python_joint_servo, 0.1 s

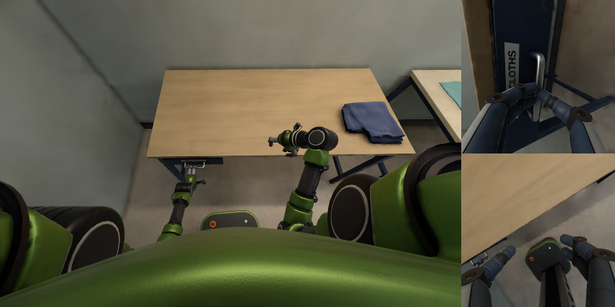R joints 21 -11 134 44 -100 113, 414 -257 1032, 20 0 -98, -49 -87 -10, 70, tips 0 -44 145, 12 42 146, -12 43 147. L joints -4 -17 80 0 -40 1, 453 194 737, 88 -6 -47, -47 3 -88, 1, tips 0 8 144, 12 -9 146, -12 -9 146. Torso joints 722. Base. Camera 91 -5 1706, 42 -3 -91, -8 -100 0
right.servo_j([0.366, -0.194, 2.341, 0.773, -1.747, 1.965])
right.gripper.move(0.070)
right.move_thumb(0.000, -0.044, 0.145)
right.move_index(0.012, 0.042, 0.146)
right.move_middle(-0.012, 0.043, 0.147)
left.servo_j([-0.077, -0.305, 1.396, -0.009, -0.705, 0.017])
left.gripper.move(0.001)
left.move_thumb(0.000, 0.008, 0.144)
left.move_index(0.012, -0.009, 0.146)
left.move_middle(-0.012, -0.009, 0.146)
torso.move(0.722)
base.move(0.000, 0.000, 0.000)

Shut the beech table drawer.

right.servo_j([0.365, -0.193, 2.341, 0.772, -1.747, 1.965])
right.move_thumb(0.000, -0.044, 0.146)
right.move_index(0.012, 0.043, 0.146)
left.servo_j([-0.080, -0.286, 1.379, -0.010, -0.710, 0.020])
left.gripper.move(0.000)
left.move_thumb(0.000, 0.005, 0.143)
left.move_index(0.012, -0.005, 0.144)
left.move_middle(-0.012, -0.005, 0.145)
